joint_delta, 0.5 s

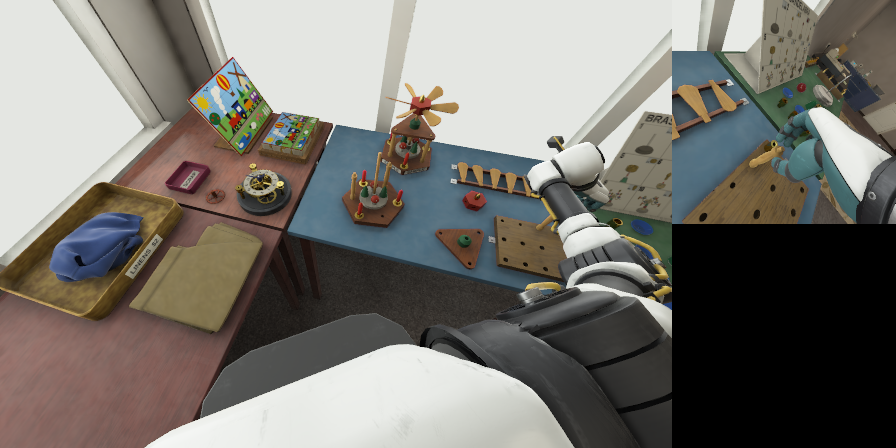R joints 7 58 55 16 -72 87, 273 -800 143, -2 -9 -100, -25 -96 9, 24, tips 15 27 124, 24 66 125, 6 67 126, -10 40 66, -22 39 60. Torso joints 442. Base. Camera 58 -30 732, 52 -18 -83, -32 -95 0

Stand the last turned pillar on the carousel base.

R499501501501500501486t500507500i500493500m500490499r500500499l500500500 B500500500
